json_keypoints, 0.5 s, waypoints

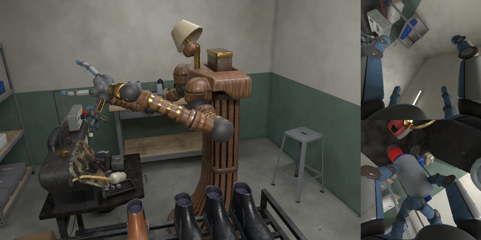R 857 -243 1051, 63 39 -67, 57 35 74, 39, tips 0 -85 179, 38 -1 182, 0 -26 114, -39 -1 182. L 663 440 1524, 75 -66 0, 66 75 -4, 195, tips 0 110 179, 110 0 179, 0 -110 179, -110 0 179. Base. Camera 414 1767 1823, -13 -92 -36, -99 16 -4
{"right": {"points": [781.9, -290.6, 1132.0, 840.2, -253.7, 1029.4, 874.2, -232.8, 1073.4], "thumb": [0.0, -84.6, 179.0], "index": [37.8, -1.3, 181.6], "middle": [0.0, -25.6, 113.7], "ring": [-38.8, -1.5, 182.1]}, "left": {"points": [572.9, 519.5, 1524.2, 734.0, 520.3, 1519.1, 591.2, 359.3, 1528.1], "thumb": [0.0, 109.8, 178.8], "index": [109.8, 0.0, 178.8], "middle": [0.0, -109.8, 178.8], "ring": [-109.8, 0.0, 178.8]}, "base": [0.0, 0.0, 0.000]}

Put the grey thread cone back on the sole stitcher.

{"right": {"points": [859.5, -215.5, 1097.6, 918.5, -179.6, 995.0, 952.5, -158.4, 1039.3], "thumb": [0.0, -84.3, 178.7], "index": [24.4, -0.1, 177.2], "middle": [0.0, -25.7, 114.5], "ring": [-24.8, -0.4, 177.1]}, "left": {"points": [572.7, 520.0, 1523.9, 733.8, 520.8, 1519.1, 590.9, 359.9, 1528.0]}, "base": [-0.4, 0.1, 0.000]}
